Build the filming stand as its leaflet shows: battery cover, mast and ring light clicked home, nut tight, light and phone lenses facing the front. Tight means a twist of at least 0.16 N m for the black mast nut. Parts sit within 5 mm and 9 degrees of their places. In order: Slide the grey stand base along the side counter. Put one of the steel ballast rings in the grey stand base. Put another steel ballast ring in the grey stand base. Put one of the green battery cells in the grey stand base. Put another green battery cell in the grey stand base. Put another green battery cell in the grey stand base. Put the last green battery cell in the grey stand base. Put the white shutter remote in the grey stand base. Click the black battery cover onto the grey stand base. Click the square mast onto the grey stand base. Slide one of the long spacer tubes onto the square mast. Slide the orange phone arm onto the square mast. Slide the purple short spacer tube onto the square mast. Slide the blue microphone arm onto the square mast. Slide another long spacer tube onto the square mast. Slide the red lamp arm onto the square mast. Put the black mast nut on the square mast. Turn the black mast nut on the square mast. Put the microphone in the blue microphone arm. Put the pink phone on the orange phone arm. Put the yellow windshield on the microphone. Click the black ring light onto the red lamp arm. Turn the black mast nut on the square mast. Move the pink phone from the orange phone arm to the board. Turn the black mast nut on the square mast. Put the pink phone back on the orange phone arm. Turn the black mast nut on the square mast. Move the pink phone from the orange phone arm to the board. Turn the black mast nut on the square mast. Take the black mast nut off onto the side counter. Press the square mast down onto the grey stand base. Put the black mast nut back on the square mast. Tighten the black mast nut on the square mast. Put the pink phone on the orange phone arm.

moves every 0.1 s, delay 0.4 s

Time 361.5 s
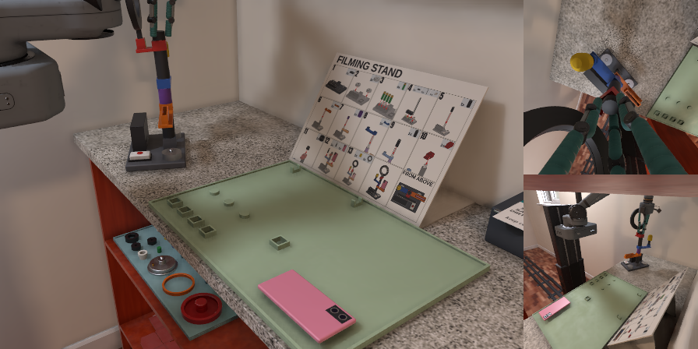C525 R435544552489599498598512516031e438466495

R500492499
R500495499
R500502499
R499508499
R500509499
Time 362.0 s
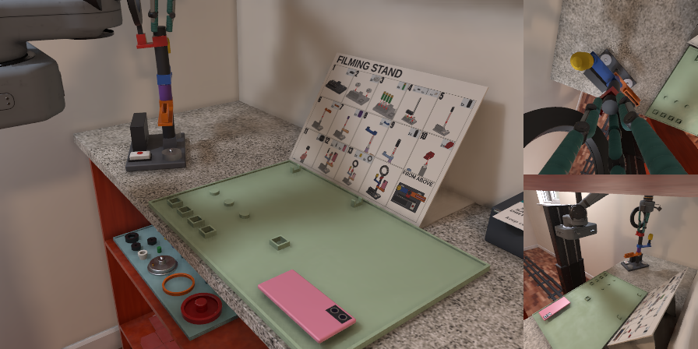C525 R435541552489599498598511516031e437465495

R500507499
R500505498
R500504498
R500504499
hold
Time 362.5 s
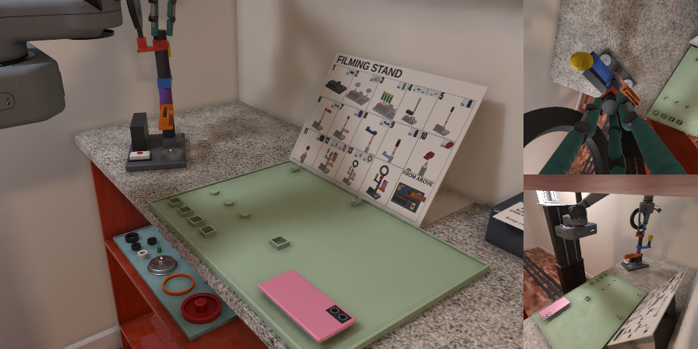C525 R435544552489599498598511516031e438466495

hold
R500506498
R501509497
R501511497
R501513499
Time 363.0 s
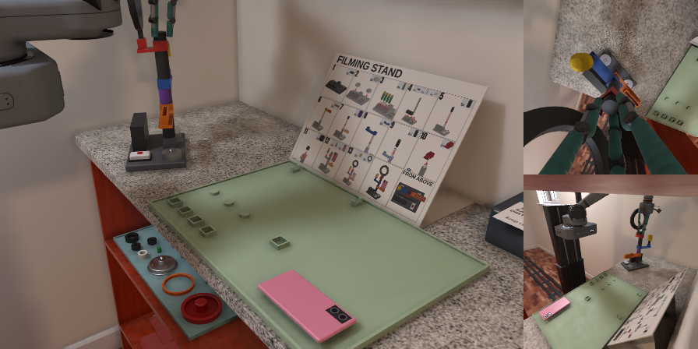C525 R435544552489599499598511516031e438466495

R501513500
R501514500
hold
hold
R501511500
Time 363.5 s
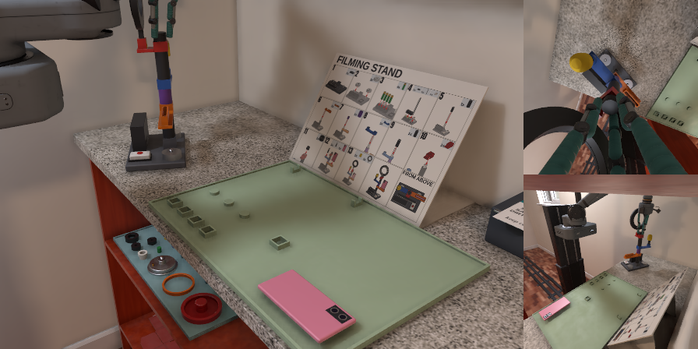C525 R435545552489599499598511516031e438466495

R501508500
R500505500
R500502499
R500500499
R500499499
hold
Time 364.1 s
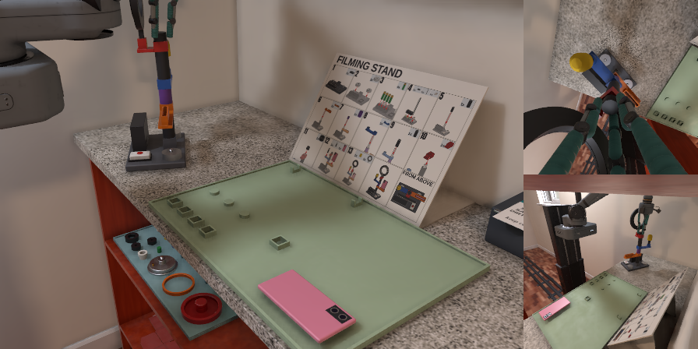C525 R435545552489599499598511516031e438466495

R500499499
hold
hold
R500496499499499500500
R500492499
